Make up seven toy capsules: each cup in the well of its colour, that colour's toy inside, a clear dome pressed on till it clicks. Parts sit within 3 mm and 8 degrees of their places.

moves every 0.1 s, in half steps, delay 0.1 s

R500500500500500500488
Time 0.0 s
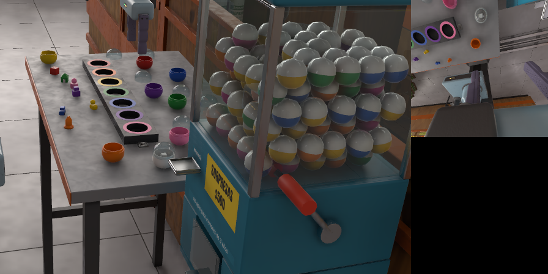C526 R471604575501600501535500406072e394526578

R498502500
R498506502
R495518505498500500500
R490534510
R485550516
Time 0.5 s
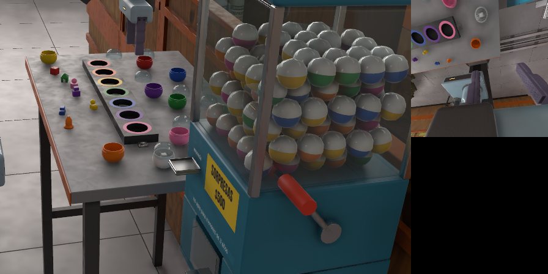C526 R470608576500600500535500406060e394526578

R484562518
R482568520
R480570521
R480570521
R482570518
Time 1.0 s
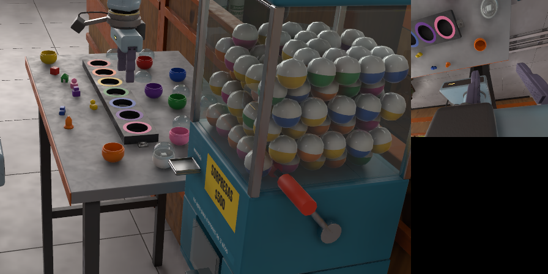C526 R465625581500600500535500406060e397527579

R482570518
R480570521
R482570520502500500500
R482570518
R482570518
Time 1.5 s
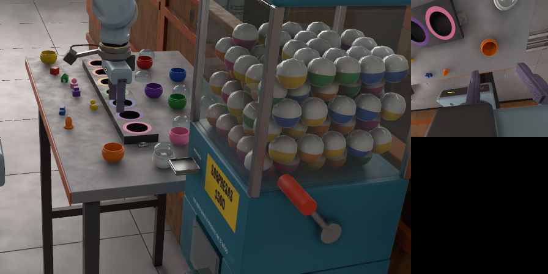C526 R460646586500600500535500406060e409532583

R482568520
R482564518
R483554516
R489536513
R493518508
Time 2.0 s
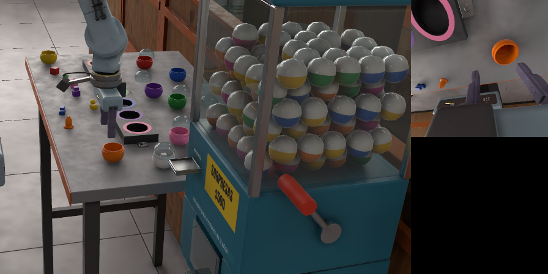C526 R456662591500600500535500406060e419537587

R497508503
hold
hold
hold
R505500495
R510500490
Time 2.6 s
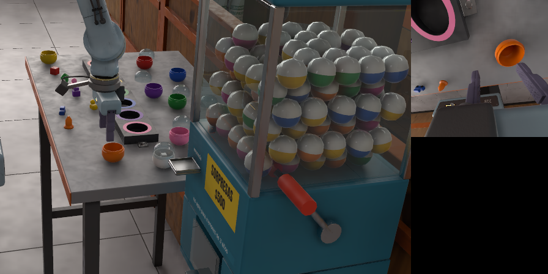C526 R455663591500600500535500406060e420538588

R516500480
R521500473
R519500475
R511500485
R505500495
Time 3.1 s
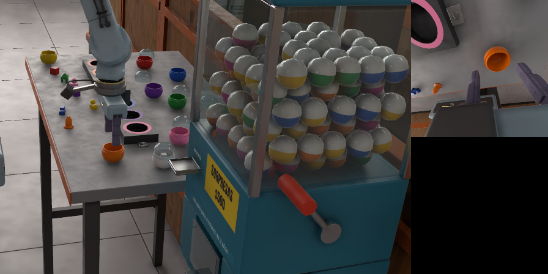C526 R460663586500600500535500406060e422539584

hold
hold
hold
R500514500
R500526498
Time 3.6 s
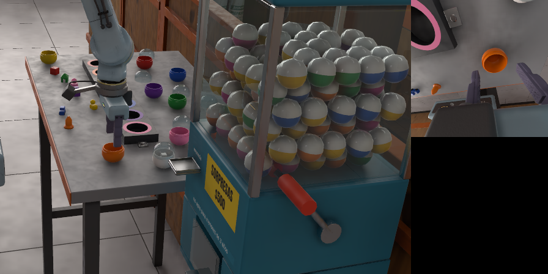C526 R460664586500600500535500406060e423540584

R500532498
R500528500
R502522498
R503514493
R501506494
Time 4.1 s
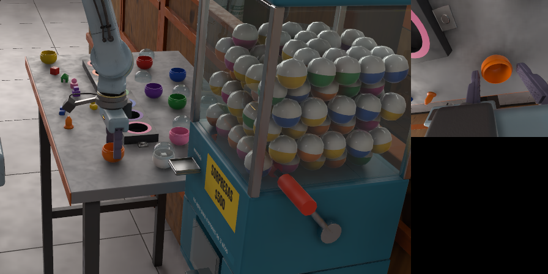C526 R460670585500600500535500406060e429544584

R500502498
hold
R500500500500500502486
hold
hold
hold
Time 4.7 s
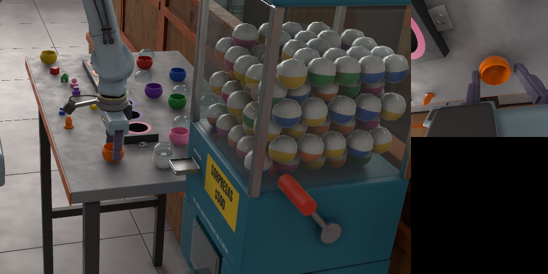C526 R460671584499600500535500406049e430544583

hold
hold
R501488504
R498474511
R493454532
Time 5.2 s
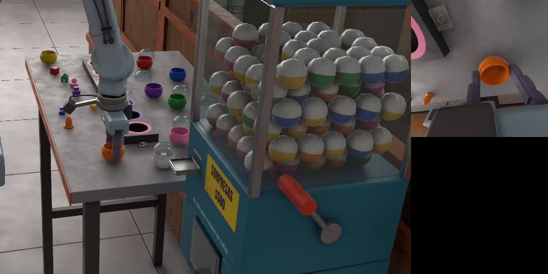C526 R460669585500600500535500406048e427542584

R488444558
R485456587
R481478607
R479494615
R477498616
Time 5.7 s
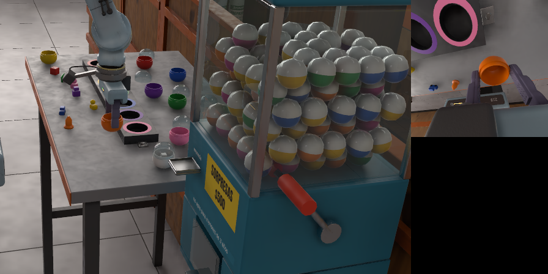C526 R457659603500600500535500406048e417537594

R479500615500500500500
R479502615
R479500615
R479500617
R479500617
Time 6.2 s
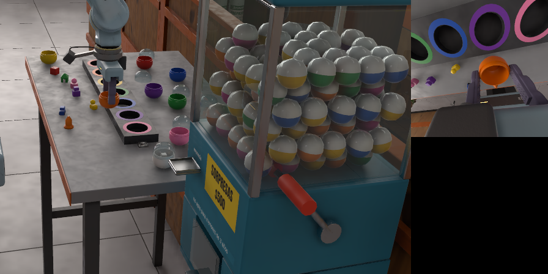C526 R450659638500600500535500406048e411541615

R479500617
R479500615500500498500
R477500618
R479502615
R480500615
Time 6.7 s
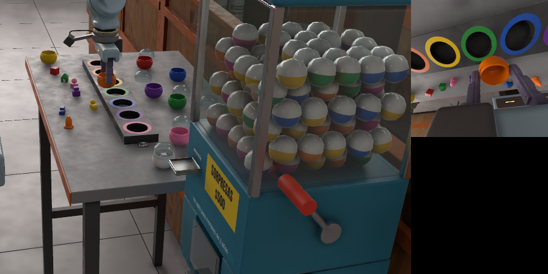C526 R444659670500600499535499406048e405549632

R479500617
R478502612
R482504602
R485506587
R490512557
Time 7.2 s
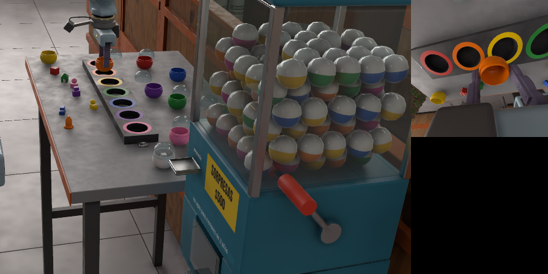C526 R439659697500600499535499406048e402558645

R494518530
R500512508
hold
R500500500
hold
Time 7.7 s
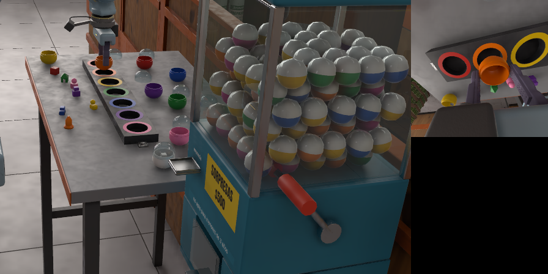C526 R437662706500600500535500406048e401563650

R500502500
R502512502
R503524503
R503528503
R500524502
R500520500
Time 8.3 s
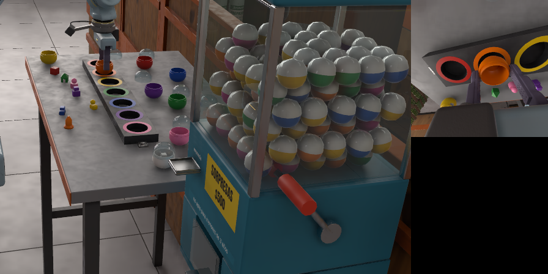C526 R438667706500600500535500406048e403567652

R498514500500500500508
R498506502
R500502502
hold
hold
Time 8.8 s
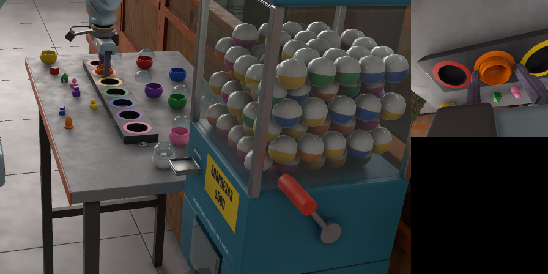C526 R438669707500600500535500406056e403568653

R498500502
R497500505
hold
hold
hold
R500486500
